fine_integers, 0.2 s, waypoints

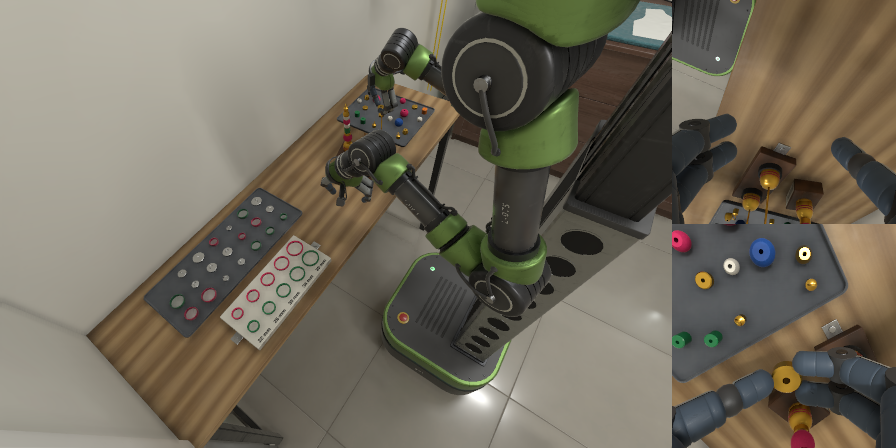R 479 -193 944, 1 0 -100, -90 44 -1, 13, tips 0 -16 128, 12 14 131, -12 15 131. L 376 144 936, 10 -25 -96, 93 37 0, 71, tips 0 45 145, 12 -43 146, -12 -43 147. Base. Camera 29 603 1629, 38 -42 -82, -82 -57 -8
47936,-19327,94435,-16593,26597,-148,1288,0,-1558,12844,1151,1427,13053,-1151,1454,13060,37587,14411,93589,16344,23985,-2258,7122,0,4495,14534,1152,-4347,14640,-1151,-4327,14691,0,0,0

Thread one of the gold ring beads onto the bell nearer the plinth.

46739,-15269,100272,-17863,25790,0,923,0,-1345,12759,1151,1239,12951,-1151,1255,13049,37596,14397,93581,16345,23987,-2252,7169,0,4462,14525,1152,-4316,14641,-1152,-4321,14683,0,-1,-1
